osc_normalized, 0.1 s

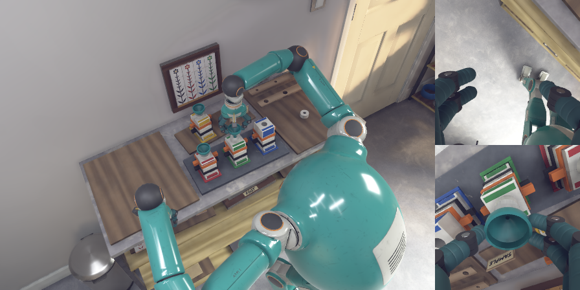R 445 -53 190, 9 -9 -99, 73 68 1, 44, tips 0 -31 145, 12 31 147, -12 30 147. L 338 416 181, 0 0 -100, 28 -96 0, 70, tips 0 45 145, 12 -43 147, -12 -43 147. Base. Camera -110 589 1117, 46 -45 -77, -76 -64 -8

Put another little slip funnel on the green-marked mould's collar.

[-0.008, -0.002, -0.013, 0.000, 0.000, 0.000, 0.53, 0.000, 0.000, 0.000, 0.000, 0.000, 0.000, 0.000, 0.000, 0.000, 0.000, 0.000, 0.000, 0.000, 0.000, 0.000, -0.12, 0.000, 0.000, 0.000, 0.000, 0.000, 0.000, 0.000, 0.000, 0.000, 0.000, 0.000, 0.000]
